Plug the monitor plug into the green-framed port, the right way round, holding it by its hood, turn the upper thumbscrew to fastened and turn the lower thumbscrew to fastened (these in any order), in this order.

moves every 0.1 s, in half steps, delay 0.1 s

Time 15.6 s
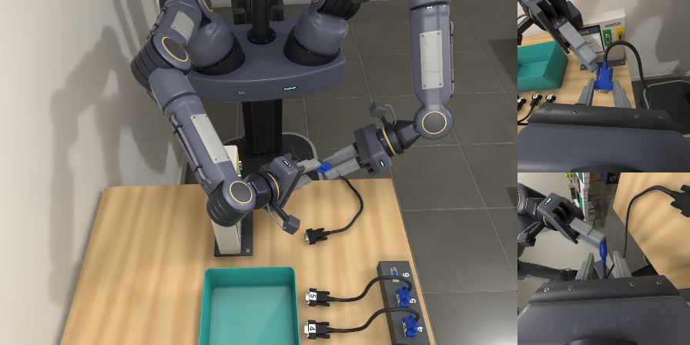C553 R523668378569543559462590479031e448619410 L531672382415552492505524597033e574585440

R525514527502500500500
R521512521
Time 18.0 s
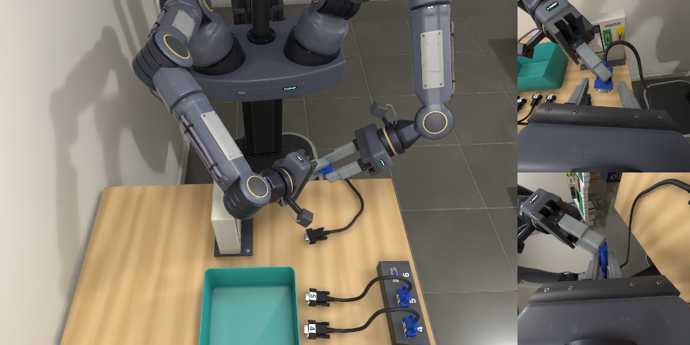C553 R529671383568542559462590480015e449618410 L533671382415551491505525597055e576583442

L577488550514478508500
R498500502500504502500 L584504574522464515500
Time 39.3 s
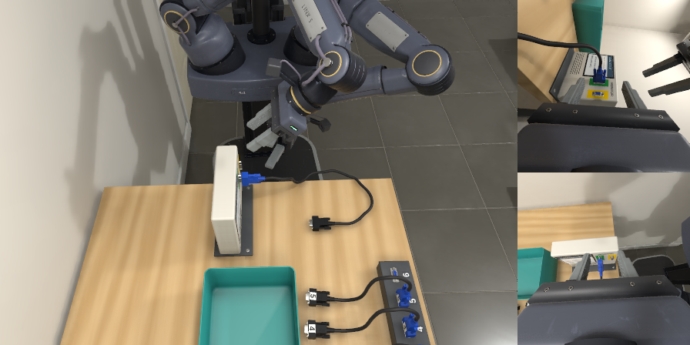C553 R490650388429570500500500600050e510589460 L499679398456500410501400500070e592645429

done
